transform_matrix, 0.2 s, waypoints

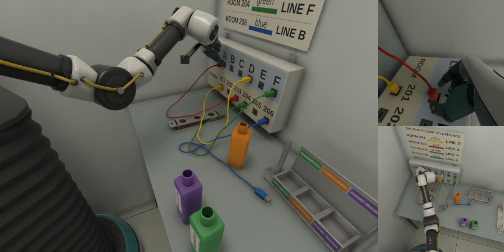R 729 -317 201, 61 -36 -71, 55 83 5, 17, tips 16 24 124, 15 69 125, 6 44 72, -10 41 63, -22 40 57. Base. Camera 39 -631 442, 66 45 -60, 54 -84 -2
matrix: -0.571 0.552 0.608 0.729 0.420 0.833 -0.361 -0.317 -0.705 0.049 -0.707 0.201; gripper: 0.017; thumb: 0.016 0.024 0.124; index: 0.015 0.069 0.125; middle: 0.006 0.044 0.072; ring: -0.010 0.041 0.063; little: -0.022 0.040 0.057
base: 0.000 0.000 0.000

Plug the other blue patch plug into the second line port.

matrix: -0.571 0.552 0.608 0.710 0.420 0.833 -0.361 -0.305 -0.705 0.049 -0.707 0.223; thumb: 0.015 0.024 0.124; middle: 0.006 0.043 0.074; ring: -0.010 0.041 0.065; little: -0.022 0.040 0.059
